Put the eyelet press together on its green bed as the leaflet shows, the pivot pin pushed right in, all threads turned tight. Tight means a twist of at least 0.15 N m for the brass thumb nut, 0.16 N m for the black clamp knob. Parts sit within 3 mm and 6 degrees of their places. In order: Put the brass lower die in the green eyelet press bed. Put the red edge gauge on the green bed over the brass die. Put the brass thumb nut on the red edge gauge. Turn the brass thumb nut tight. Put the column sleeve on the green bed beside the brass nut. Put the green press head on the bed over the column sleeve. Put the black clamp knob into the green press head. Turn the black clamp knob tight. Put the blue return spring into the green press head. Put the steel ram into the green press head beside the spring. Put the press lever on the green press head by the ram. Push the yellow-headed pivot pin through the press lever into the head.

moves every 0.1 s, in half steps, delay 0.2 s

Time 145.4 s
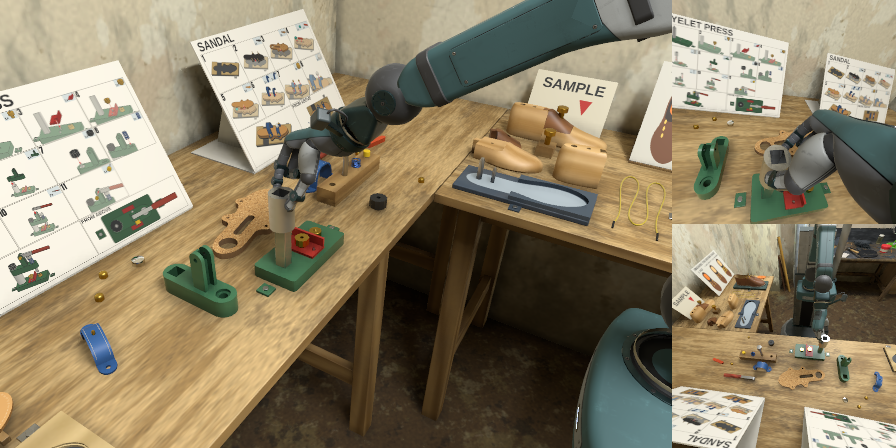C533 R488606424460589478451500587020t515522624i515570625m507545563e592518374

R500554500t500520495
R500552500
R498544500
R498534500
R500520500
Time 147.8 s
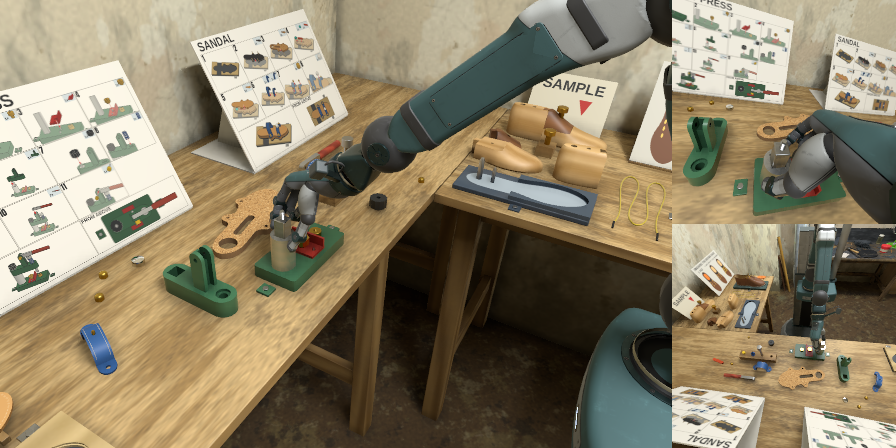C533 R487616424461589478451500587029t515516624i515577625m507544574e587520377

R440422471519462483500t500497501i500503501m500500501
R424444462525450479500
R416472456527446477500
R414494454527444479500t500497500
R418518456525448481500
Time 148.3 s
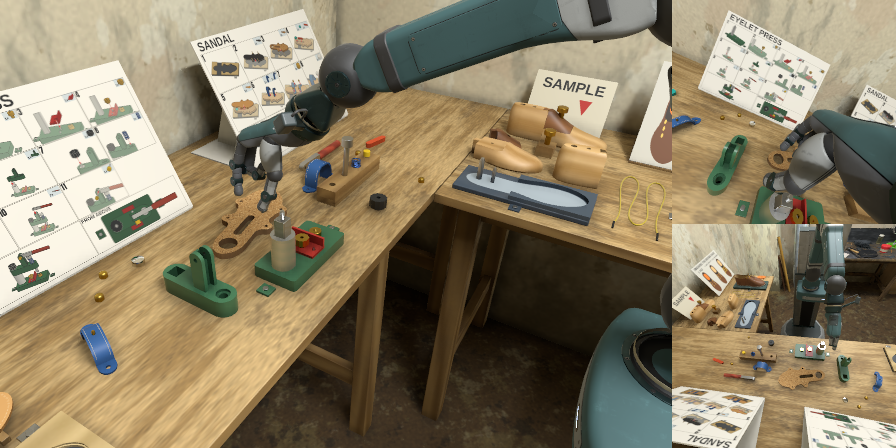C533 R472599417484598486422497562027t515517625i515576626m506544574e582522375

R428536460521456485500
R448544469514470491500
R469544480508484498500
R486526491504492500500
R496510496
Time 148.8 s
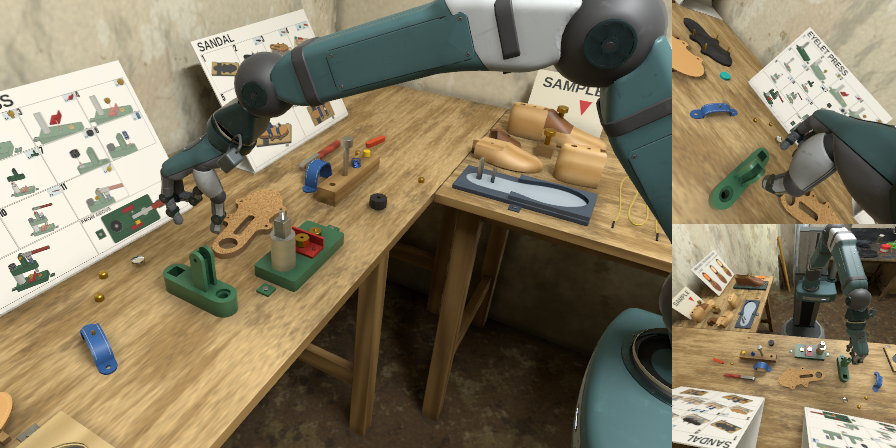C533 R456608409500600500405500532029t515516625i515577626m506544574e566531377

hold
hold
hold
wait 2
R491480516496508502500
R480466533492516504500
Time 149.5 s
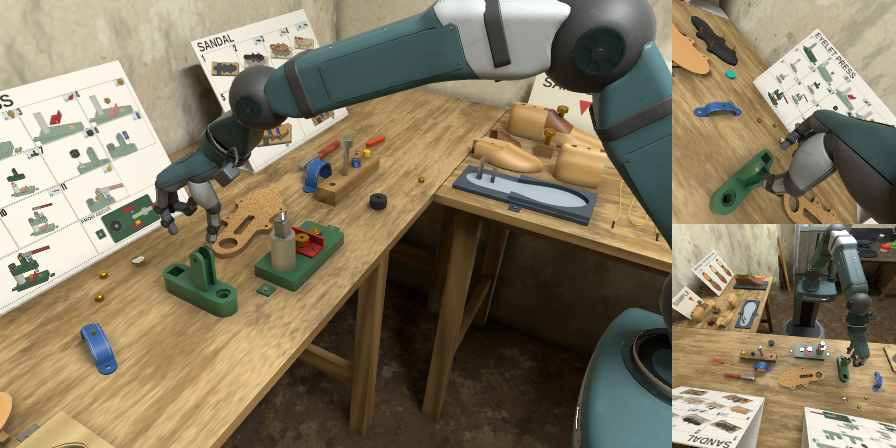C533 R456609408500600500405500530029t515516625i515577626m506544574e565532377

R467488558486528507500
R458524572482534507500
R459566570484532507500
R471592554488526507500
R484596533492516506500
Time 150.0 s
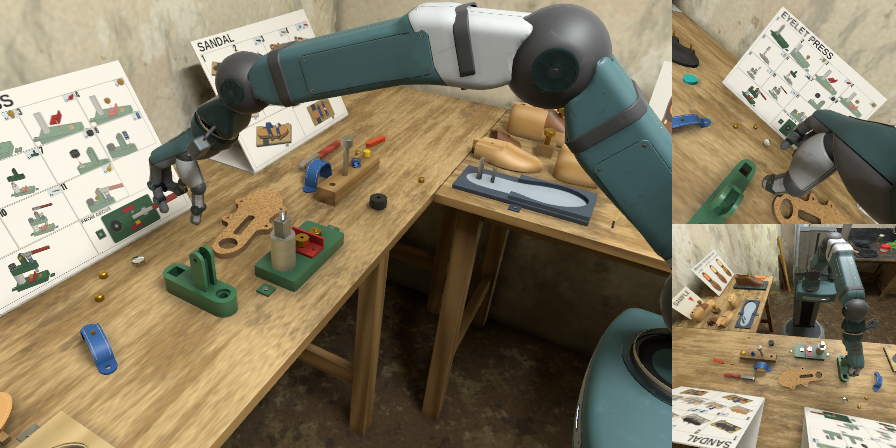C533 R447612422494599489415500552029t515516625i515577626m506544574e557541384

R493590516496508504500
R498574508
R500556504
R502532502
hold
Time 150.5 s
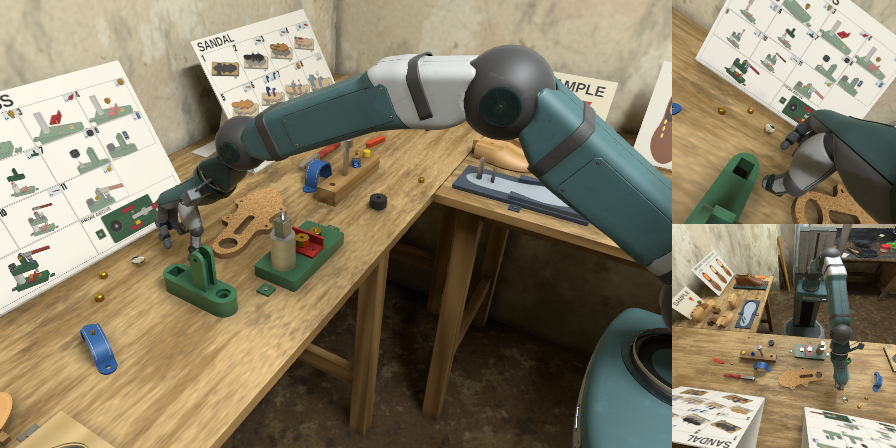C533 R444633427490598486419500559029t515516625i515577626m506544574e551550388

hold
R500498500
R498500498
R487500483500496500500
R476498469500494500500
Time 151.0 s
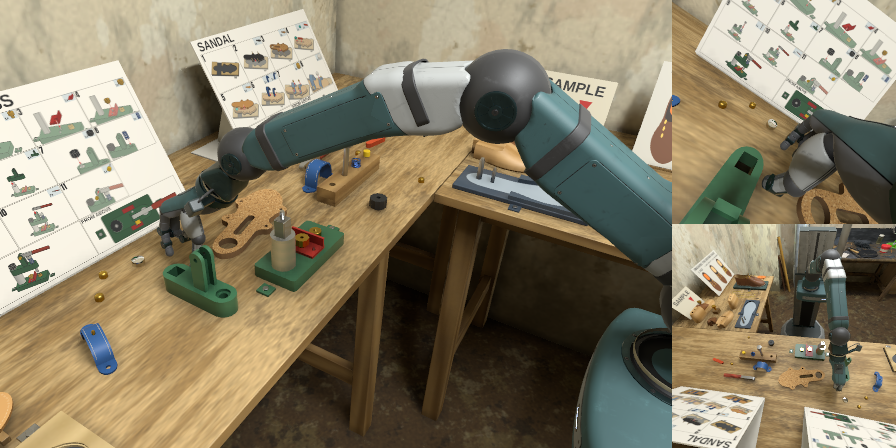C533 R444635427490598486419500559029t515516625i515577626m506544574e550550388

R470500461500492500500
R470500459500492500500
R472500459500492500500
R474500457500494500500
R480500455500494500500
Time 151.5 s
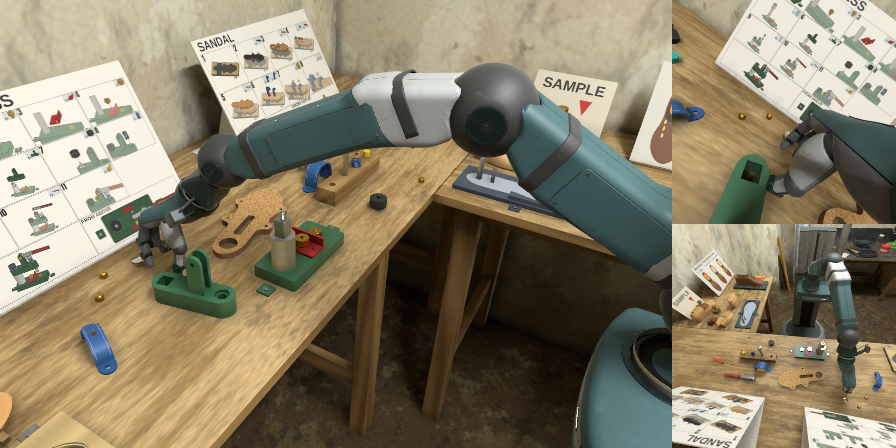C533 R437635417491599485415500553029t514516625i515577626m506544574e547554385

R484500453500492500500
R490500452500492500500
R494500450500494500500t502500500
R499498450500494502500
R504498452500494500500
